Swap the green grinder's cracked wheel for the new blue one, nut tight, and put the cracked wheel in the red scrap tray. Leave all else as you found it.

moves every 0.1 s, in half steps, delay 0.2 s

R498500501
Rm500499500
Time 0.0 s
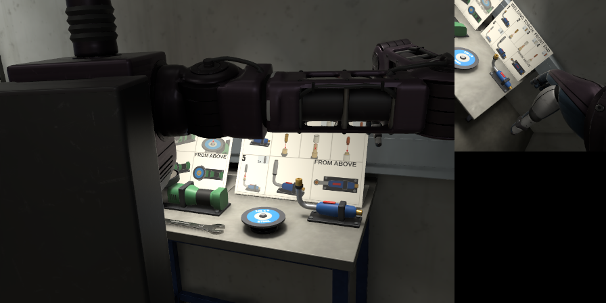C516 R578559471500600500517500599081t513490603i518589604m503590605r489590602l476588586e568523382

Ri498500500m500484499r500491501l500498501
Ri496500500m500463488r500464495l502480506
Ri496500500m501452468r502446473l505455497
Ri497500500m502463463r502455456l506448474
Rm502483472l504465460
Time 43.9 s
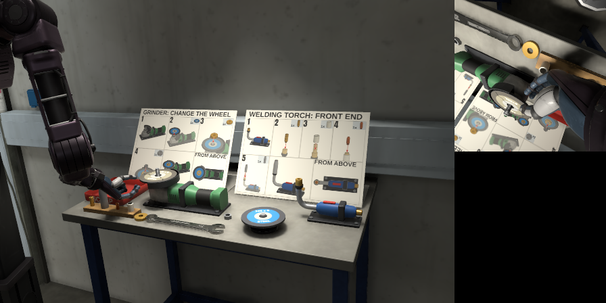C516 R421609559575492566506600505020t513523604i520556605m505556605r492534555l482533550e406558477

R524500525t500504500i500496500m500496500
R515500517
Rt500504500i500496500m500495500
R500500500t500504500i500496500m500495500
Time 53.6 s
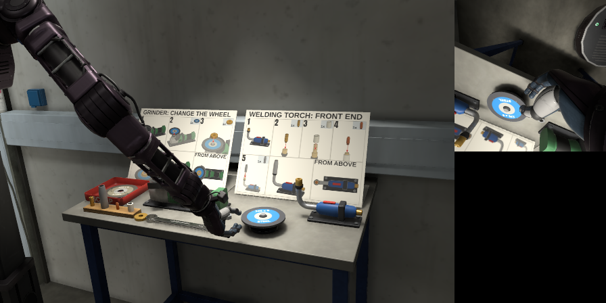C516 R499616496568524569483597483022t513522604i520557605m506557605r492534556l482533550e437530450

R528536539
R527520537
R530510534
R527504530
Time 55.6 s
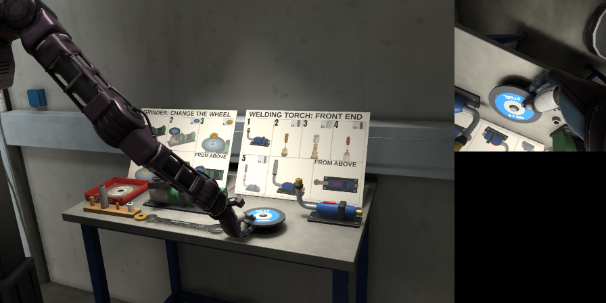C516 R509624508569521570485598486003t513533605i521547606m505550605r492534556l482533550e438541470

Ri495475487m500484491l500500498
Rr500500498l500500498
Rr500500498
Rr500500498l500500498
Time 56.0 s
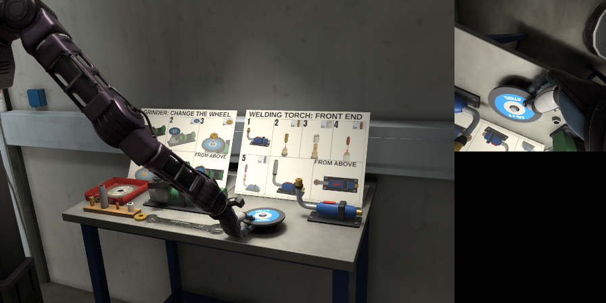C516 R509624508569521570485598486000t512534604i520545606m505547604r492533553l482533547e438541470

R498496501501500497500
R497486502508500490500r500500498l500501498
R497474502516500484500
R497464499518500480500t507535478r500501498l500501498
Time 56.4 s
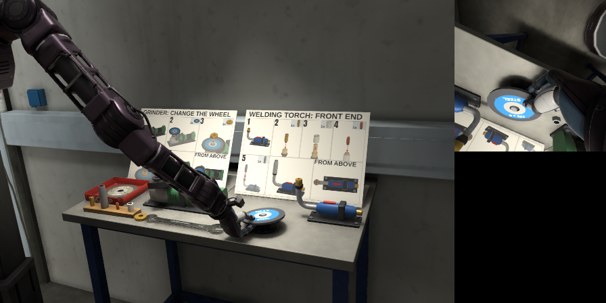C516 R509623508569519570486598487000t512534604i520545606m506548604r492533551l482533545e438542470

R496454500518500480500
R486434508517500482500
R474416518517502482500
R444428538512502488500t509536477i494479488r500501499l500501499
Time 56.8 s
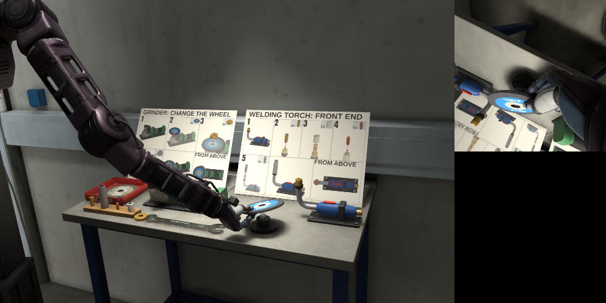C516 R509615508570501571499600499000t510533604i520543606m506547604r492534549l482534543e431545466

R416452558506504494500
R401468571502504496500
R398472578
R399482577502502499500t509536477r500501499e457520502
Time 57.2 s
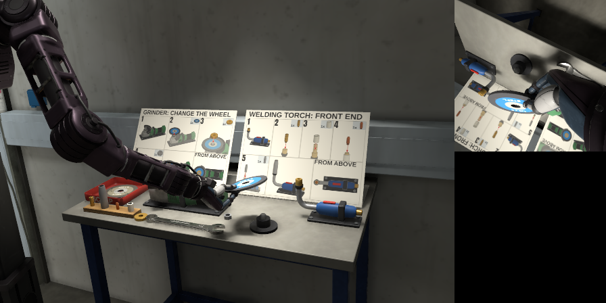C516 R496602516572492569506600505000t511533604i520543606m506547604r492535548l482535542e423542452

R398490575
R397496573502502499500
R395500575
R398502575e462532537
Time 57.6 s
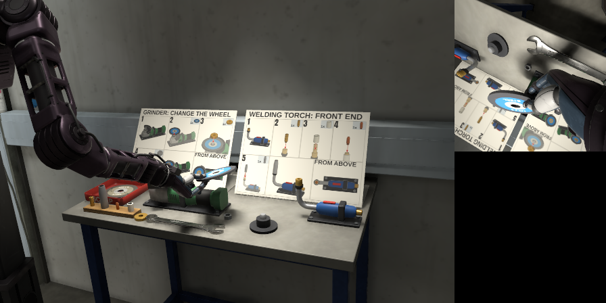C516 R474599532573492567506600506000t511533604i520543606m506547604r492536547l482535542e414545451

R396502576500502500500e489524539
R399500572e498522543
R399500572t510536477e491524552
R401500571e491524559
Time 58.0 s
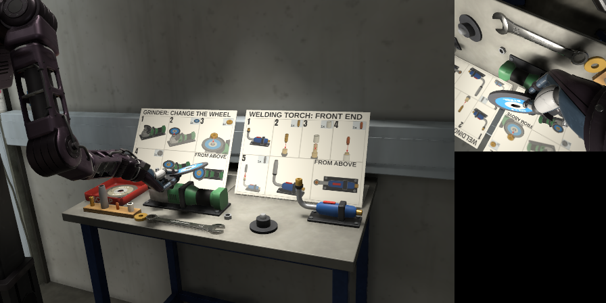C516 R453599547575492566506600505000t511533604i520543606m506547604r492536547l482535542e406552458

R406500568502500499500e499520564
R422500556e507516559
R444504550t506538476i494480489e501514548
R471502529e497508525
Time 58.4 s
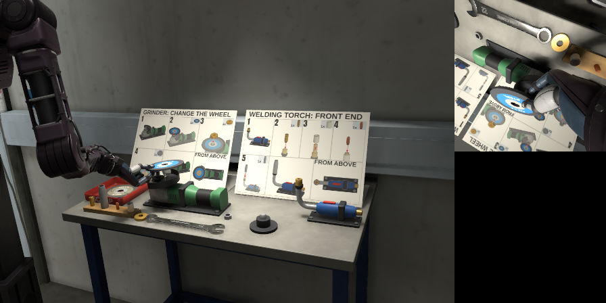C516 R432599560575491566506600506000t513532604i520543606m506545604r492536547l482535542e404557470

R488500507500500500500
hold
R498498497
hold
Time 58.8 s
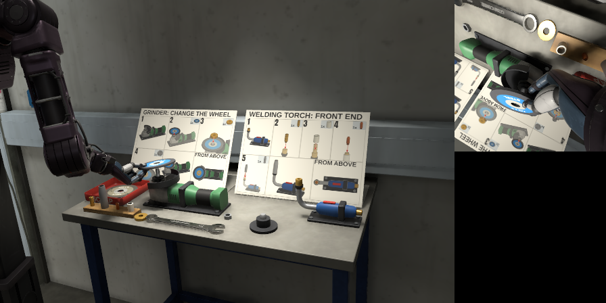C516 R427600565575491566506600506000t512532604i520543606m506546604r492536547l482535542e404559476

hold
R498506504510500508500
R496512505518500515500
R498520504517500513500
